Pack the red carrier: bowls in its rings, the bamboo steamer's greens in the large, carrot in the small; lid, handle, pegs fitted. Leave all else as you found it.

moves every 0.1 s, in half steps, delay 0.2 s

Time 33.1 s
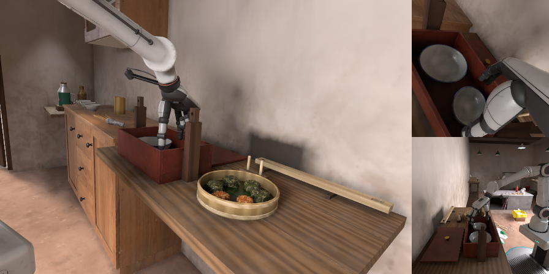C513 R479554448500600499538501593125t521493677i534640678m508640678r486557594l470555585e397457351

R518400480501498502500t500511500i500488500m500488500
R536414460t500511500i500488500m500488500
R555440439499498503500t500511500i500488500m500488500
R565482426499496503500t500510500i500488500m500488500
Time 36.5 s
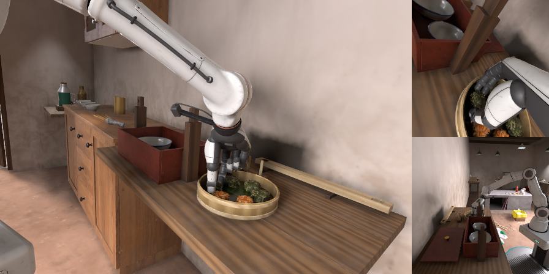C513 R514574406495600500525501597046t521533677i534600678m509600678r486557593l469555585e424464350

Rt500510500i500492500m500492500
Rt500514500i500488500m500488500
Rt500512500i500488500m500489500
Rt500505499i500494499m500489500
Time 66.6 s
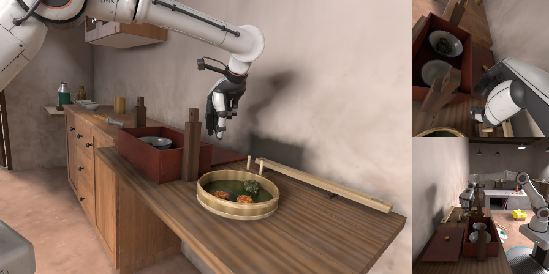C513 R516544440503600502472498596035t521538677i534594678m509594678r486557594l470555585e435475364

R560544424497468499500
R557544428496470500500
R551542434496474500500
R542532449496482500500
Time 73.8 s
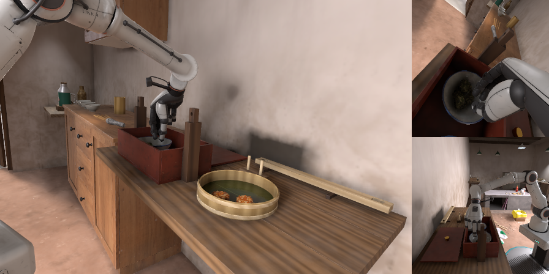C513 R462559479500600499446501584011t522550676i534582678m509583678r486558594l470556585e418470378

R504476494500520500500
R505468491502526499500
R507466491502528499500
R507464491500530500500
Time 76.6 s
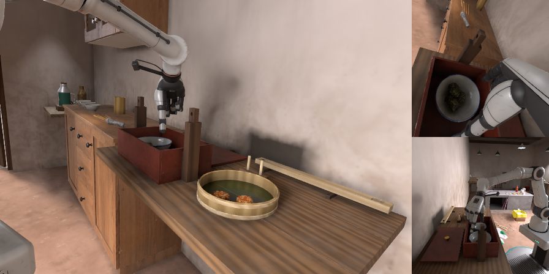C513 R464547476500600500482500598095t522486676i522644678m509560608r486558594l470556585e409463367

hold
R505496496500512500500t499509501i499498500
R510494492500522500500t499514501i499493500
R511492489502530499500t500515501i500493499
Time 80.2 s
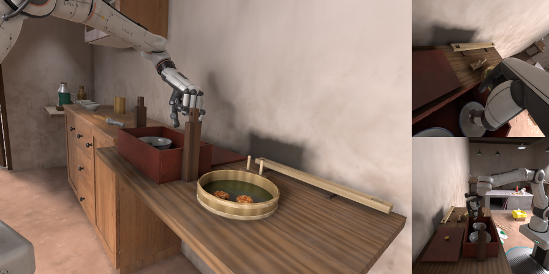C513 R488543460498600494589499455031t521530676i522603678m509561605r486557594l469555585e408469383

R516512487496536501500
R516516487498536501500
R516520487496536500500
R514522488496534500500
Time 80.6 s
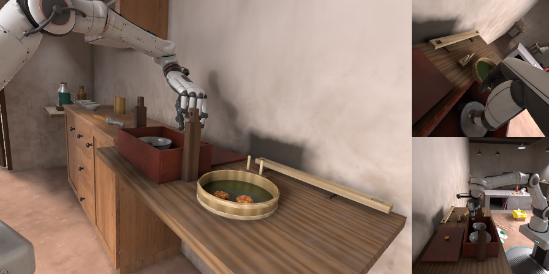C513 R491545458497600493576498435031t522530676i522603678m509561605r486557594l469555585e412475389

R512526491496532501500
R506532493498522501500
R503540497498510501500
R499542498
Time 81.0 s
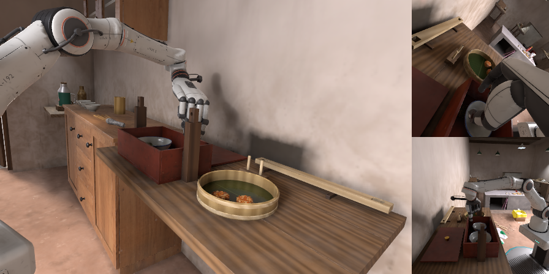C513 R494550456495600492558496419031t522530676i522603678m509561605r486557594l469555585e419484396

R499540498
R499522498
R499506498
hold
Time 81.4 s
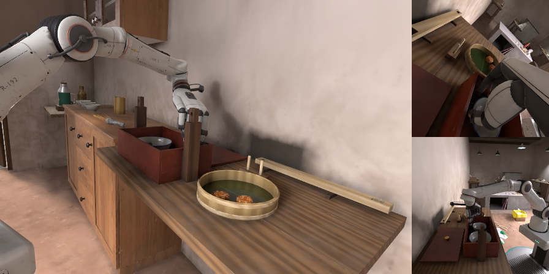C513 R494559456495599491556496417031t522530676i522603678m509561605r486557594l469555585e420487398

hold
R496504501501510504500
R491512506501518508500
R495520504500512506500
R497522499
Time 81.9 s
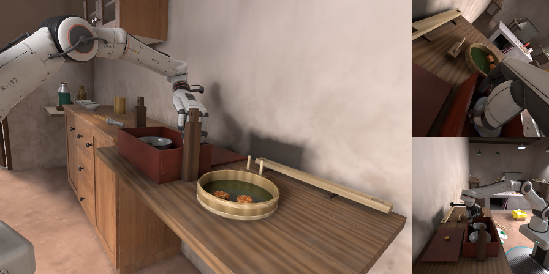C513 R493560456494599492554497416031t522530676i522603678m509561605r486557594l469555585e421488399

R496524495
R496528495
R494530496
R493528494
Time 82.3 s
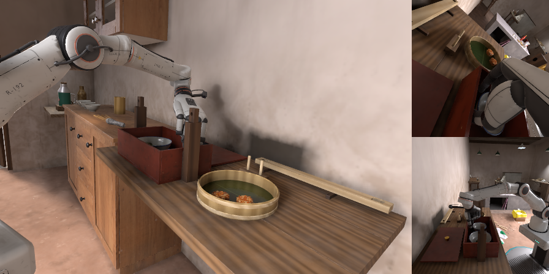C513 R493565457490599492549498413031t522530676i522603678m509561605r486557594l469555585e423491401

R496524495
R497520497
R497516497
R499510498
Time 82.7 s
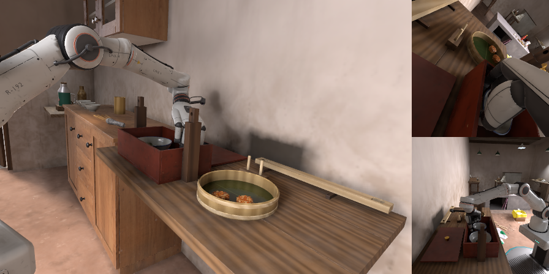C513 R492572456490599492549498413031t522530676i522603678m509561605r486557594l469555585e423491400

hold
hold
hold
Rt500505500i500496500
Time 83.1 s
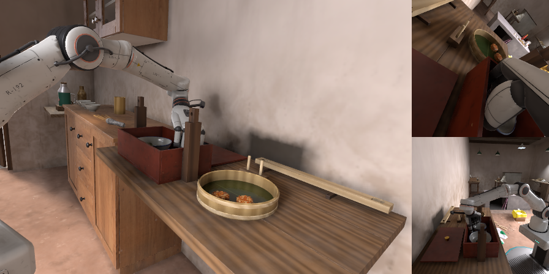C513 R491574456490599492549498413031t522530676i522603678m509561605r486557594l469555585e423491401

R499500498t500511500i500490500
Rt500511500i500489500
Rt500510500i500489500
Rt500509500i501489500
Rt500509500i501488500
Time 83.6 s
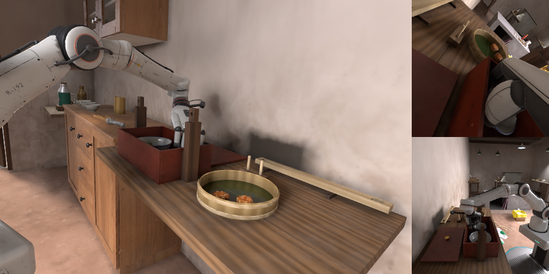C513 R491574456490599493549498413016t522540676i522594678m509561605r486557594l469555585e423491401

Rt500509500i500494500
Rt500504500i500494500
Ri500497499
Rt500503499i501494499m500500499r499500499l501500499
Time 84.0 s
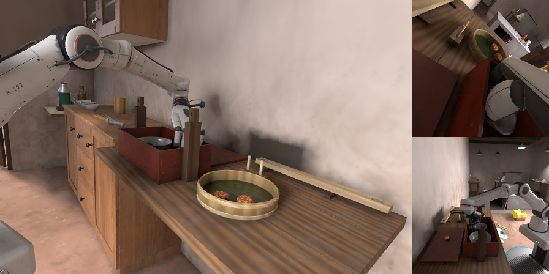C513 R491574456490599493549498413004t521548677i522585679m509561605r486557594l469555585e423491401

R500498500501496497500m500500497r499500498l501500498
R502498506504488494500r500500497
R499494513508482488500t501504499m500500498l500500498
R495490519511478485500i500496499
R484488526510480487500m500500499
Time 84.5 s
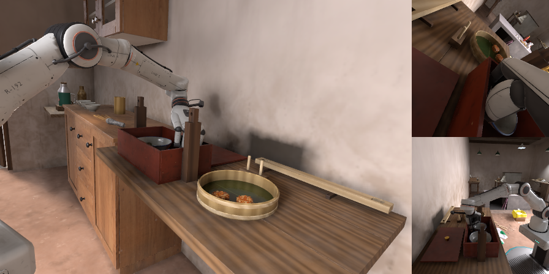C513 R492574457493600493553498415003t521548677i523583679m509562603r486557592l470556583e421489400

R478486532508486493500
R473482535505492496500
R470474533503496497500
R471462529503500497500
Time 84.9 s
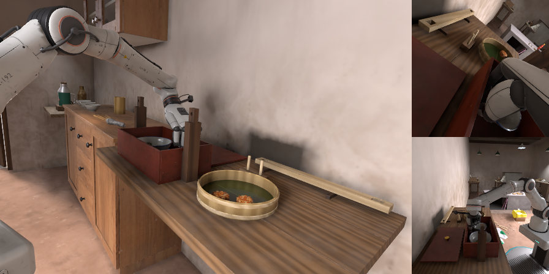C513 R490572463502600500564499423002t521548677i522582679m509562602r486557591l470556582e416483397

R474452521503500497500
R477446513503500497500
R480452510
R487466505
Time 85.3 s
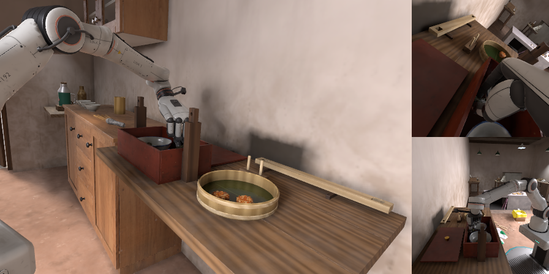C513 R483563470505600502565498424002t521549677i522582679m509562602r486557591l470556582e411482398

R496486500
hold
hold
hold
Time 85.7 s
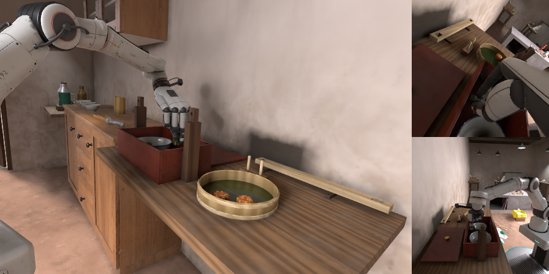C513 R481558471505600502565498424001t521549677i522581679m509562602r486557591l470556582e410481398

R480496508499490503500
R457496517498480505500
R442496521498474505500
R440502522498474505500
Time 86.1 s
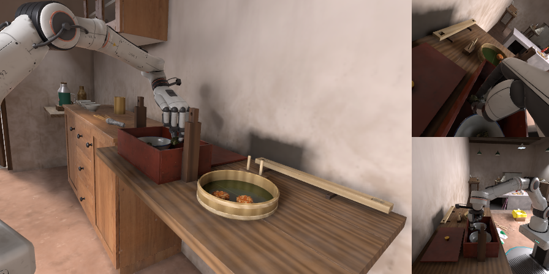C513 R478557473503600502569499428001t521549677i522581679m509562602r486557591l470556582e410481397

R445514520498480505500
R454526514500488504500
R464530508
R474526504
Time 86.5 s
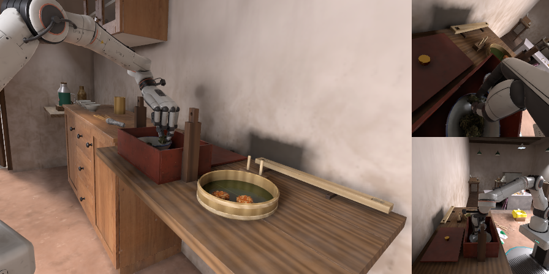C513 R466560477500600500580500440001t521549677i522581679m509562602r486557591l470556582e404478396

R486516502
hold
R501498497
hold
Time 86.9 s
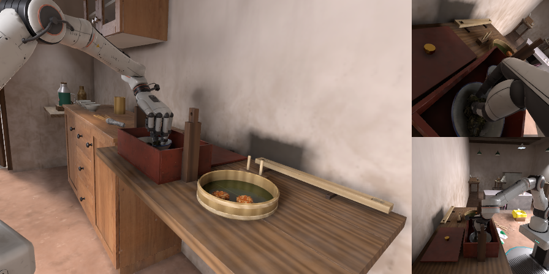C513 R461565479499600500581501441001t521549677i522581679m509562602r486557591l470556582e402478397

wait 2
Rt500502499i500498499
Rt500497500i500504500m500500501r500500501l501500501
Rt500493500i499510500m500500503r500500503l501500502
Rt500492500i499511500m500500503l500500503
Rt500494500m500500502l500500502
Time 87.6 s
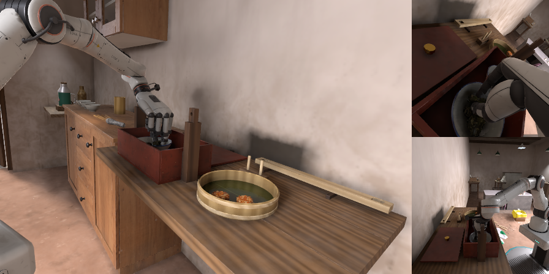C513 R461565479499600500581501441004t521547677i522583678m509562603r486557591l470556582e402478397

hold
hold
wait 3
R501484497
R500462496
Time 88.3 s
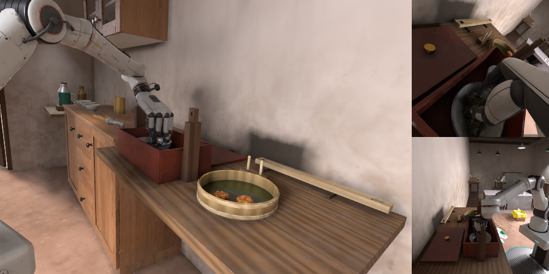C513 R461565479499600500581501441016t521540677i522592678m509562605r486557594l470555585e402478397

R503442492500492500500
R507436484500482500500
R513438478499476498500
R513444473499472498500
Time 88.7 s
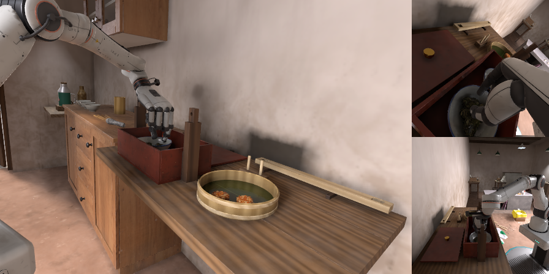C513 R461558478499600500582501443016t521540677i522592678m509562605r486557594l470555585e401476395

R512454476500474500500
R509464479500480500500
R506478487499486498500
hold
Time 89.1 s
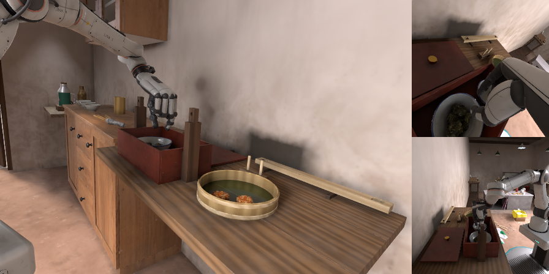C513 R464546473499600500592501460016t521540677i522592678m509562605r486557594l470555585e399468384

Rm499500500
hold
hold
Rt500498500i500504500m500500501
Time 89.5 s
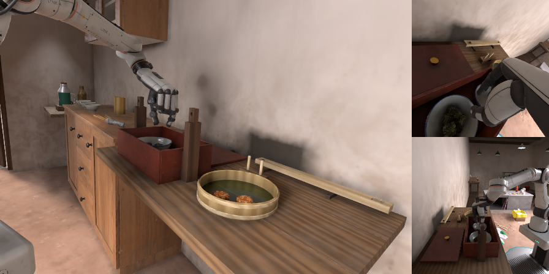C513 R464543472500600500594500466016t521540677i522592678m509562605r486557594l470555585e399466381

Rt500487503i501517503m499501516
Rt500470503i505534503m497514544
Rt500455499i510544499m497554564
Rt501464497i509531497m499581550
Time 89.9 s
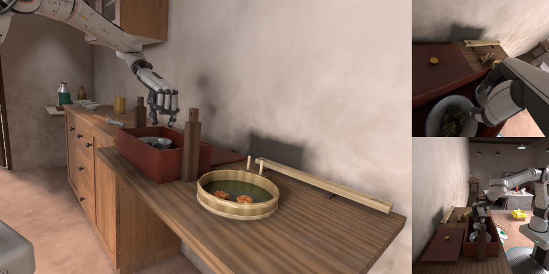C513 R464543472500600500594500465031t521531679i523605681m508562617r486557594l470555585e399466381

Rt501475495i507519496m500567522
Rt500489497i503509497m504533502
Ri501505499m503510500
hold
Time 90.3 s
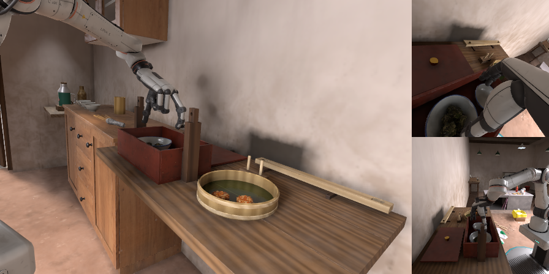C513 R464543472500600500594500465135t522487676i533645678m506643678r486557594l470555585e399466381

Rm501502500
hold
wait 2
R520480475501494502500t500512502i500492501m500494500
R538462450501488502500t500518502i500486501m500489500
